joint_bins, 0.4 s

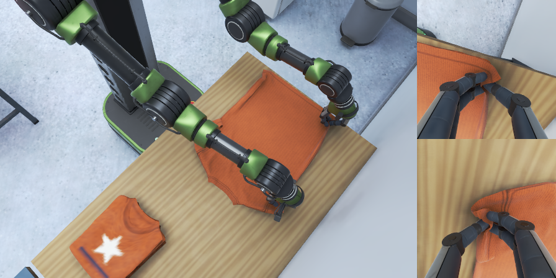R joints -8 51 39 9 -50 165, 803 -109 20, 1 0 -100, -95 -32 -1, 0, tips 0 -3 145, 12 8 146, -12 8 147. L joints 0 39 61 -9 -60 -167, 762 236 18, 1 0 -100, 98 21 1, 0, tips 0 3 145, 12 -7 146, -12 -8 146. Torso joints 529. Base. Camera 750 -407 1102, -23 26 -94, 74 67 1

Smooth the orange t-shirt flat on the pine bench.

127 106 182 123 109 132 0 128 128 128 128 128 128 128 128 128 128 115 157 128 126 127 0 128 128 128 128 128 128 128 128 128 128 128 128 128
